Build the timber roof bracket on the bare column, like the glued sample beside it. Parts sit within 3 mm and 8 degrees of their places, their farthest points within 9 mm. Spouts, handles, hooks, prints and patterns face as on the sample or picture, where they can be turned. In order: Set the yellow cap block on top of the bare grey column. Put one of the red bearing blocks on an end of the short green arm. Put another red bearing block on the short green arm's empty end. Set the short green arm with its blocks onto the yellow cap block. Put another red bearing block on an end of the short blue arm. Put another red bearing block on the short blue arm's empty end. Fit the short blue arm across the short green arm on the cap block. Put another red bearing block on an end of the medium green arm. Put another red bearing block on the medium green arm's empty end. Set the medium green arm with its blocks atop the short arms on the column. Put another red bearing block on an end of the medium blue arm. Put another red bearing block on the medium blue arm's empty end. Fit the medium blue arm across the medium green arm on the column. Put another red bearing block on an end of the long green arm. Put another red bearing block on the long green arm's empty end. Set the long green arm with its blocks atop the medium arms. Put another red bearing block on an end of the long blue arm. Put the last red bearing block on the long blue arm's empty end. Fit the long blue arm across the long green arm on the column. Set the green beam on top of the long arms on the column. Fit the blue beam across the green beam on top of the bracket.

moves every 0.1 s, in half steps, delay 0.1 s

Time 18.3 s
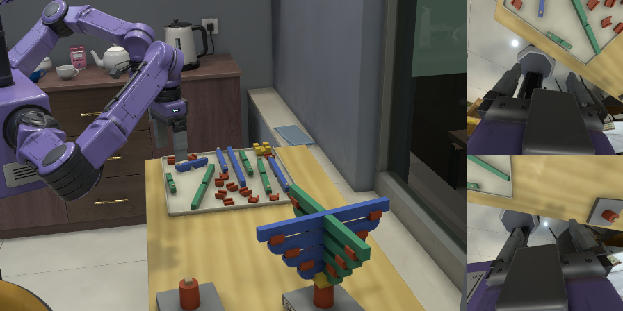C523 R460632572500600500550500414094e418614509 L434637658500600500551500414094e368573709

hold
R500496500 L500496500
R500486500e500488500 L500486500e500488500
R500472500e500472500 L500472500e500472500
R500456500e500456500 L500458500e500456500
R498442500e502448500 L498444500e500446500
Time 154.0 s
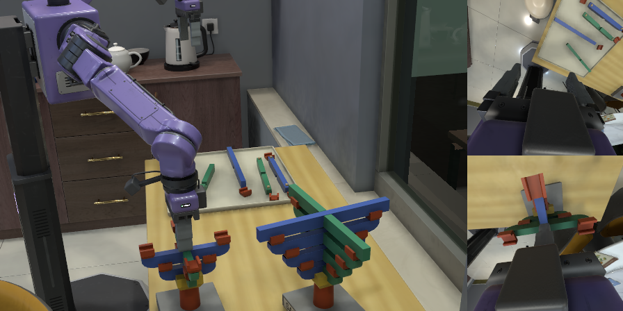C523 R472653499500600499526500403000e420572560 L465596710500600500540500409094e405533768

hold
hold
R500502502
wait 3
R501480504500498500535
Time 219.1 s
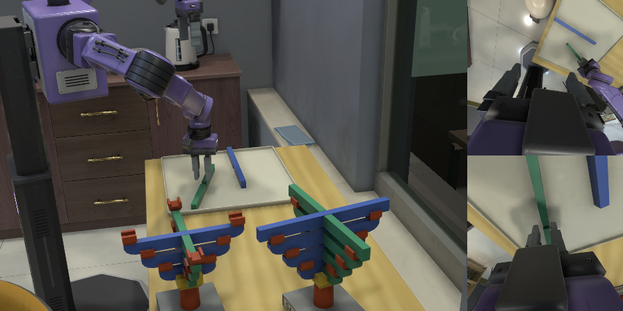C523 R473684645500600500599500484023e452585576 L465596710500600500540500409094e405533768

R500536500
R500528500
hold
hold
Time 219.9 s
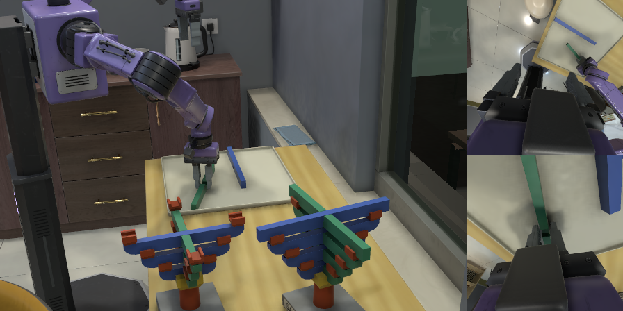C523 R473690645500600500599500484023e455587579 L465596710500600500540500409094e405533768

hold
R500500500
R500498500
R500484500
R501464496
R501438484
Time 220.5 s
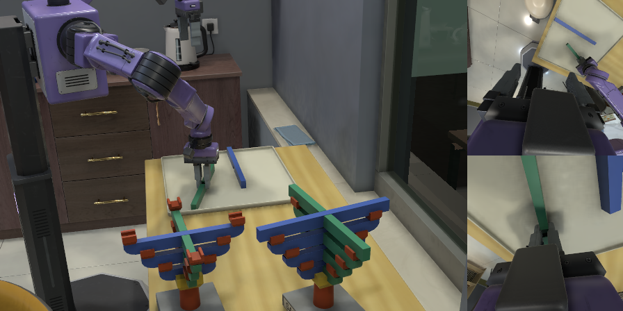C523 R473690645500600500599500484014e455587579 L465596710500600500540500409094e405533768

R501414465500498500500
R498402438500494500500
R497398414500492500500
R497404393500490500500
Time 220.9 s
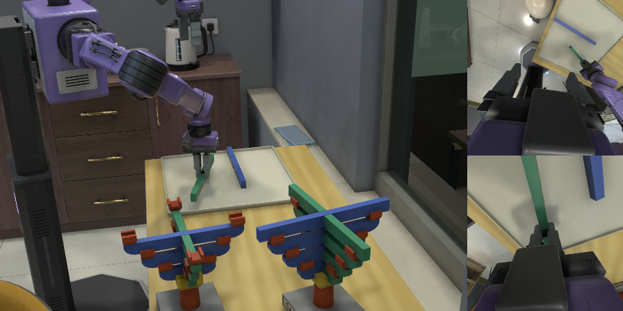C523 R473678640501600500599499485014e446583571 L465596710500600500540500409094e405533768

R499410384500490500500e352490436
R498418375500490502500e352494452
R497424369498490502500
R498430365498490502500
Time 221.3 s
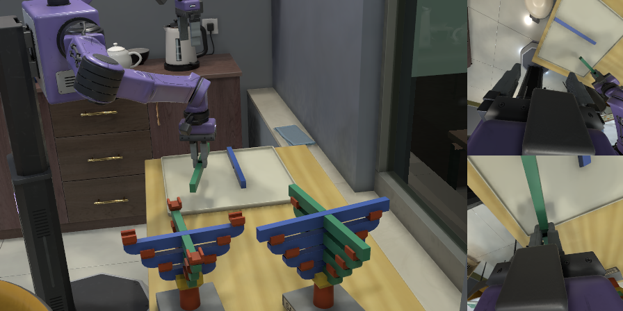C523 R473663623501600501600499490014e423582560 L465596710500600500540500409094e405533768

R499434363498488500500
R497438359500488500500
R498442357500488500500
R498446357500488500500
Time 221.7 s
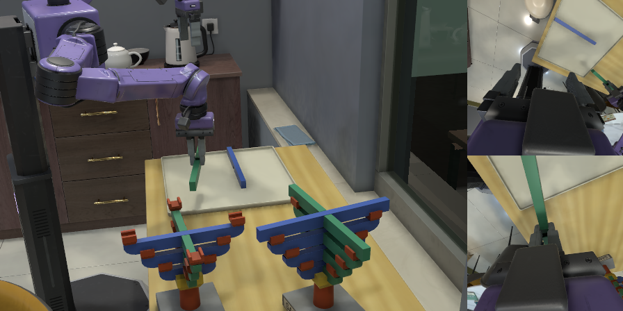C523 R473653602501600500600499496014e403582558 L465596710500600500540500409094e405533768

R498448357498488500500
R500450355498488500500
R498452355498488500500
R498454355498488502500e481506504
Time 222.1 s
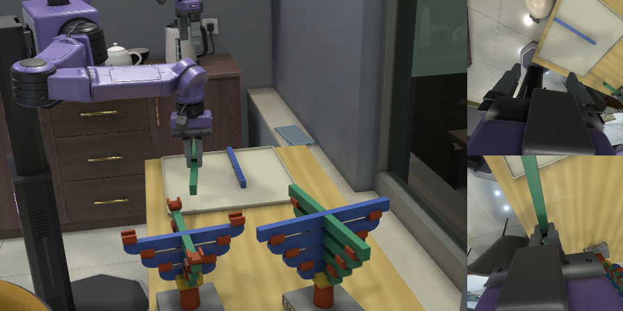C523 R473644579501600500600499503014e391583559 L465596710500600500540500409094e405533768

R498458355498488500500e487510504
R499460353500488500500e502512500
R499462353500488500500e513512498
R499464353498488500500
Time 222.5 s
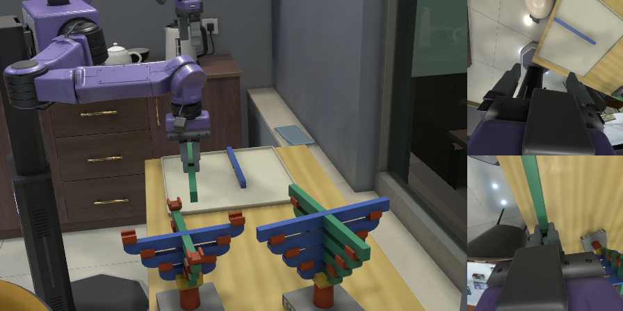C523 R472637556501600500600499510014e388584560 L465596710500600500540500409094e405533768

R499468353498488500500
R499472353498488500500
R499476351498488500500
R501480349498488500500
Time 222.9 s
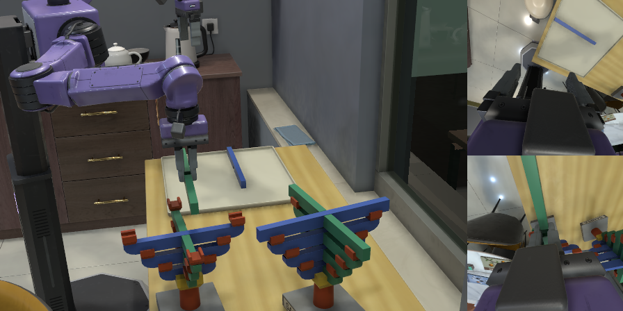C523 R472632533501600501599499517014e392585559 L465596710500600500540500409094e405533768

R501488351496488499500
R499498369496490499500
R499508394496492499500
R500514427
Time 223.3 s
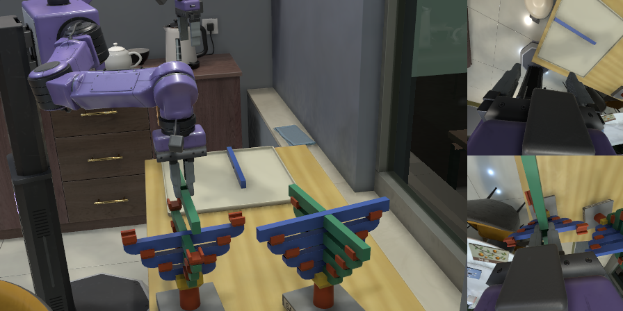C523 R472630509501600501597499523014e404585558 L465596710500600500540500409094e405533768

R501518455
R502514478498498502500
hold
hold
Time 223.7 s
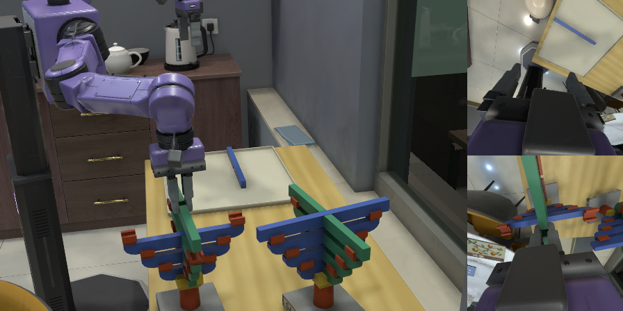C523 R472633500501600500597499525014e412584558 L465596710500600500540500409094e405533768

hold
R500498500
hold
R500502500
R500508500
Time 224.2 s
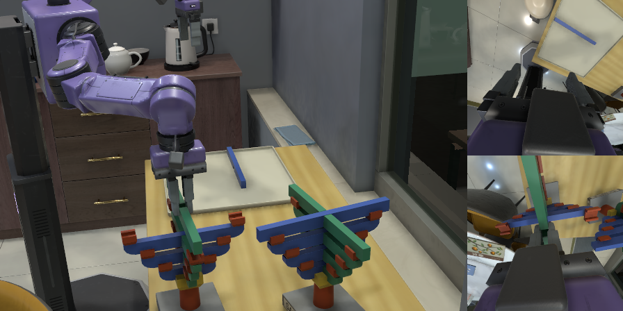C523 R472633499500600500597500526014e412584558 L465596710500600500540500409094e405533768

R500514500
R500518500
R500520500
R500520500
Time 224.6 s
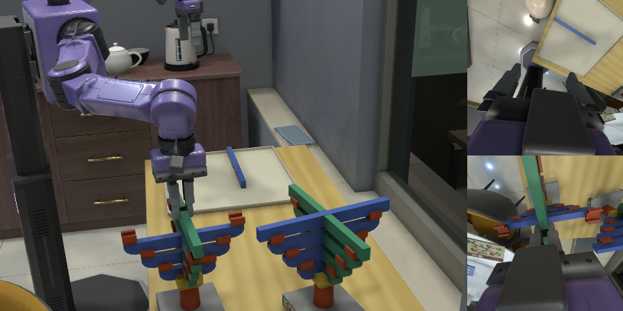C523 R472635499500600500597500526014e412585558 L465596710500600500540500409094e405533768

R500518500
R500516500
R500512500
hold
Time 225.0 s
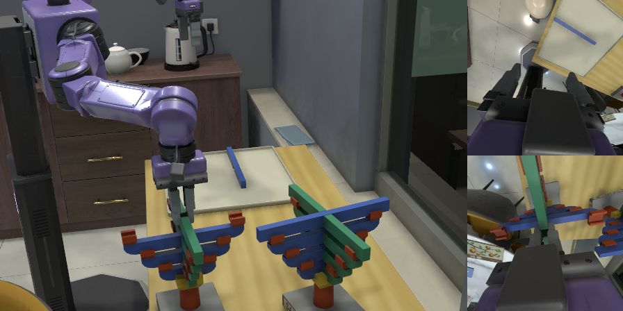C523 R472638499500600500597500526014e412585558 L465596710500600500540500409094e405533768

hold
hold
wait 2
R500500500500500500510
R500500500500500500509
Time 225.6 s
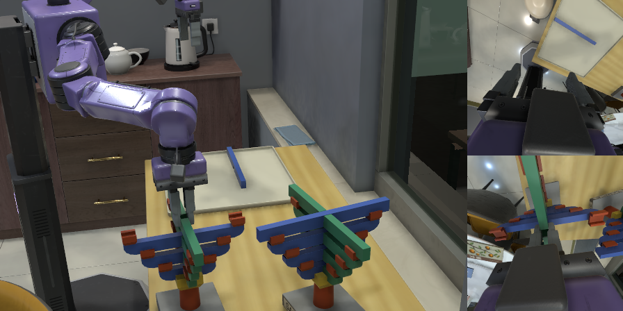C523 R472639499500600500597500526014e412585559 L465596710500600500540500409094e405533768

hold
hold
R500488502e500504500
R500466502
R502450521
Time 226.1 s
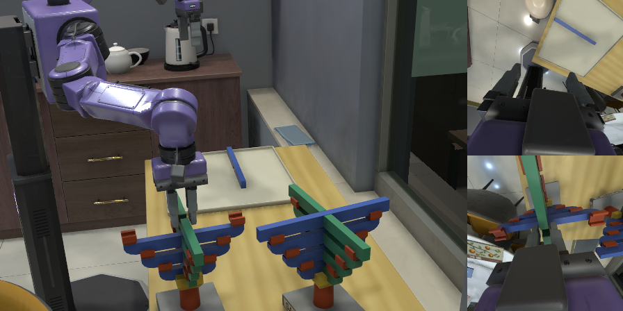C523 R472638499500600500597500526023e412585559 L465596710500600500540500409094e405533768

R506444554
R512456592500502500500
R515476619
R516498636
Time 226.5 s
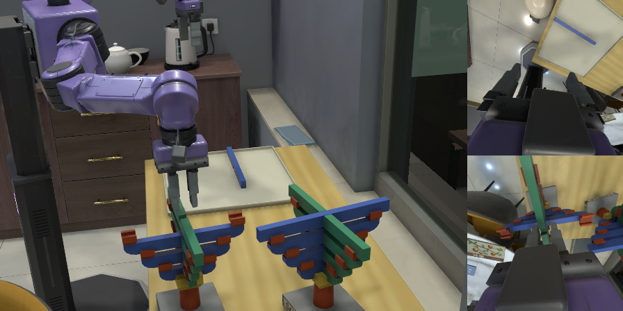C523 R473631505501600499597500525023e408585558 L465596710500600500540500409094e405533768

R517514642502502500500e444508503
R518524644502502500500
R518530646502504500500
R518532646
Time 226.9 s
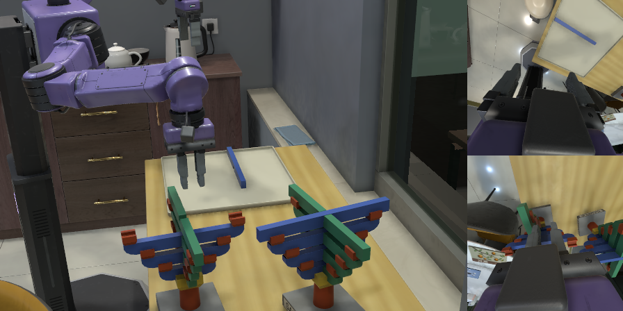C523 R476631526501600498597500524023e398586558 L465596710500600500540500409094e405533768

R516534646
R518534644504502501500
R519536642
R519538642502504500500
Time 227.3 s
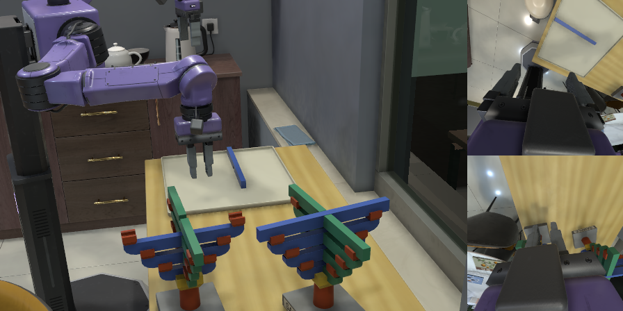C523 R479636549501600498597500523023e395585559 L465596710500600500540500409094e405533768

R519540642e527502497
R517540642e537500497
R517540640502502500500
R517540640502502500500
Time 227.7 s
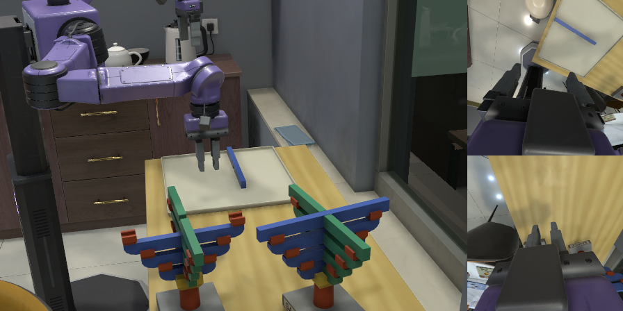C523 R483643574500600499598500521023e401584558 L465596710500600500540500409094e405533768

R517542640
R517542640502502498500
R518542638
R518542638502502500500
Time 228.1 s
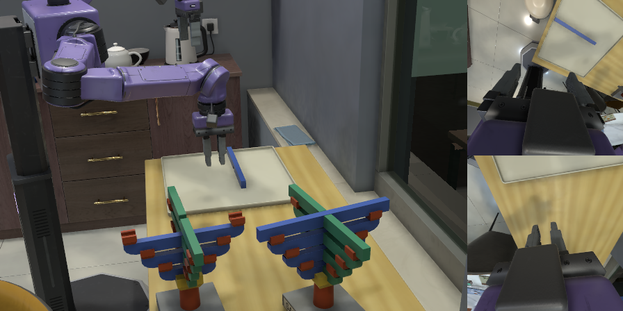C523 R485649593500600499598500520023e410583558 L465596710500600500540500409094e405533768

R518542636
R518544638500502500500
R518546638
R518546636500504498500
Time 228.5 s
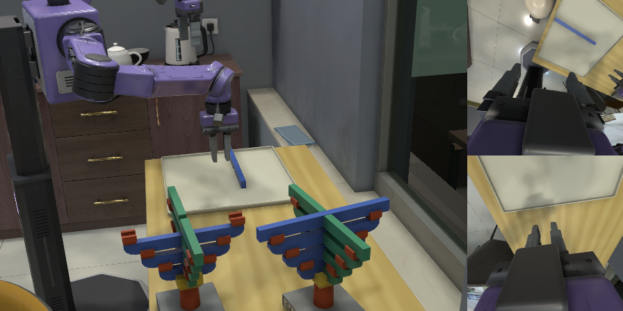C523 R488656615500600499598500519023e427582561 L465596710500600500540500409094e405533768

R518546636
R518546636
R518548636502502500500
R518550634502502500500
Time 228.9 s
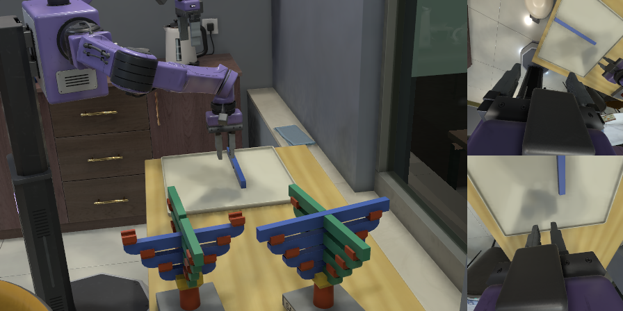C523 R491663636500600499598500517023e446581571 L465596710500600500540500409094e405533768

R518552634e597516607
R520552635500502498500
R520554635
R518554624502504498500
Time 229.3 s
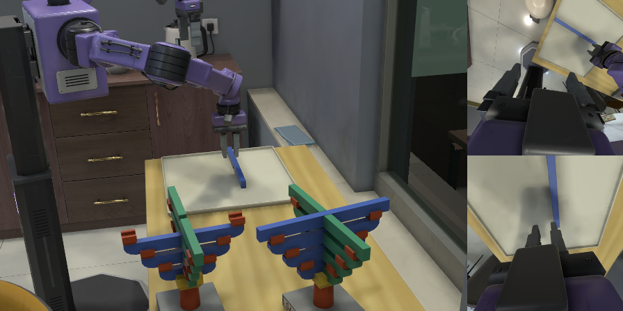C523 R494671658500600499599501517023e463583588 L465596710500600500540500409094e405533768

R515550607
R510542582
R508534555e518524554
R506524530e508518530
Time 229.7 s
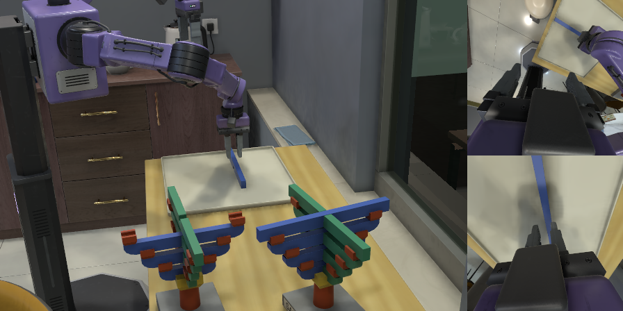C523 R496680676500600500599500515023e472586605 L465596710500600500540500409094e405533768

Re503514515
hold
hold
hold
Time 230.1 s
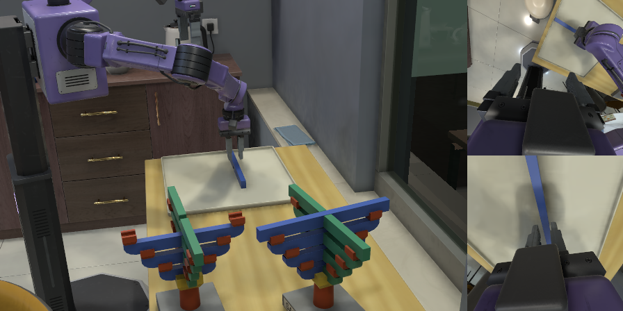C523 R497683679500600500599500515023e473589609 L465596710500600500540500409094e405533768

hold
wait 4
R502508500
R502518500
R500526500
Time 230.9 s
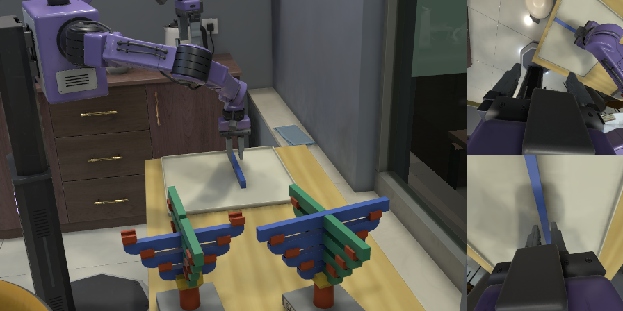C523 R497683679500600500599500515023e473589609 L465596710500600500540500409094e405533768

R500528500
R500526500
R500520500
R500512500
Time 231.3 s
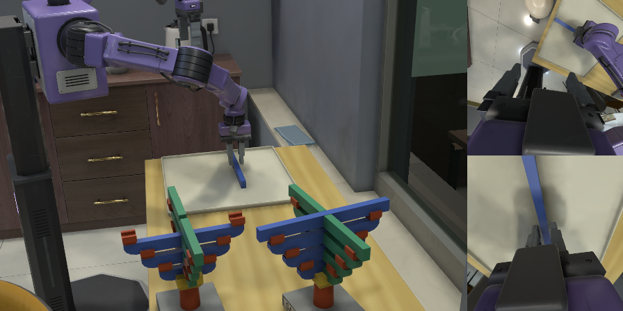C523 R497688679500600500599500515023e473591611 L465596710500600500540500409094e405533768

R500506498
hold
hold
hold
hold
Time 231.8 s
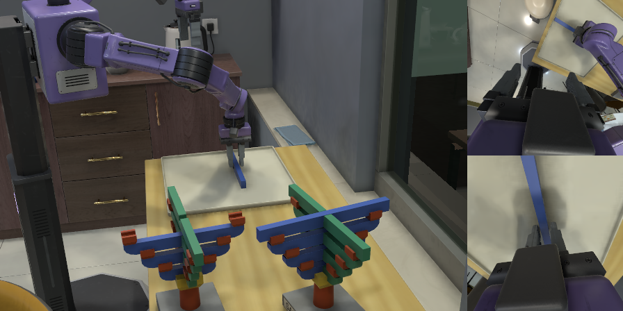C523 R497689679500600500599500515023e473591611 L465596710500600500540500409094e405533768

R500500500500500500476
hold
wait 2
R500492500
R498476500
